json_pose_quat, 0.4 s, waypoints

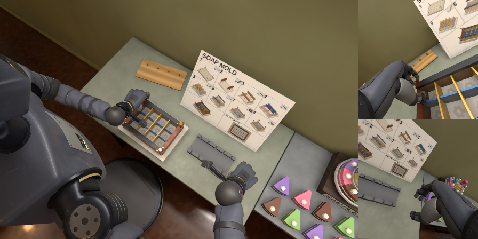R 440 -372 198, -1 0 -100, 100 -1 -1, 36, tips 15 21 125, 24 72 126, 6 72 126, -10 40 66, -21 39 59. L 402 121 88, 26 11 -96, -89 -36 -28, 24, tips 15 -21 124, 14 -77 126, 6 -44 74, -10 -40 66, -21 -39 60. Base. Camera 200 -334 1054, 25 28 -93, 75 -66 1
{"right": {"position": [0.440, -0.372, 0.198], "rotation": [0.003, -0.709, -0.705, 0.002], "gripper": 0.036, "thumb": [0.015, 0.021, 0.125], "index": [0.024, 0.072, 0.126], "middle": [0.006, 0.072, 0.126], "ring": [-0.010, 0.040, 0.066], "little": [-0.021, 0.039, 0.059]}, "left": {"position": [0.402, 0.121, 0.088], "rotation": [0.118, -0.821, 0.553, -0.078], "gripper": 0.024, "thumb": [0.015, -0.021, 0.124], "index": [0.014, -0.077, 0.126], "middle": [0.006, -0.044, 0.074], "ring": [-0.010, -0.040, 0.066], "little": [-0.021, -0.039, 0.060]}, "base": [0.000, 0.000, 0.000]}

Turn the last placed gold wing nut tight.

{"left": {"position": [0.406, 0.124, 0.089], "rotation": [0.118, -0.820, 0.554, -0.078], "gripper": 0.022, "thumb": [0.015, -0.023, 0.124], "index": [0.015, -0.071, 0.125], "ring": [-0.010, -0.040, 0.065]}}
